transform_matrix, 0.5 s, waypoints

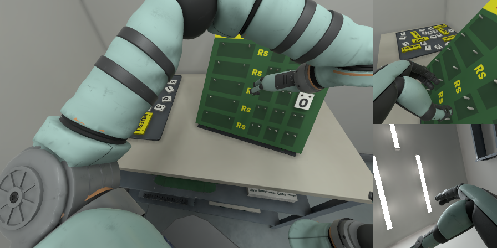R 289 -114 315, 15 44 89, 5 -90 44, 81, tips 13 -10 103, 18 89 104, 3 90 105. L 550 107 206, 61 19 -77, 47 -87 16, 42, tips 12 -12 104, 18 -66 105, 3 -67 105. Base. Head 39 42. Camera 141 52 483, 46 47 -75, 62 -78 -10
right matrix: -0.988 0.050 0.146 0.289 0.020 -0.897 0.441 -0.114 0.153 0.439 0.885 0.315; gripper: 0.081; thumb: 0.013 -0.010 0.103; index: 0.018 0.089 0.104; middle: 0.003 0.090 0.105
left matrix: 0.640 0.466 0.611 0.550 0.453 -0.871 0.190 0.107 0.621 0.155 -0.769 0.206; gripper: 0.042; thumb: 0.012 -0.012 0.104; index: 0.018 -0.066 0.105; middle: 0.003 -0.067 0.105
base: 0.000 0.000 0.000
head: 0.680 0.733

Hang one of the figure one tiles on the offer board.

right matrix: -0.988 0.050 0.147 0.289 0.020 -0.897 0.442 -0.113 0.154 0.439 0.885 0.315
left matrix: 0.508 0.759 0.407 0.462 0.783 -0.604 0.149 0.259 0.359 0.243 -0.901 0.152
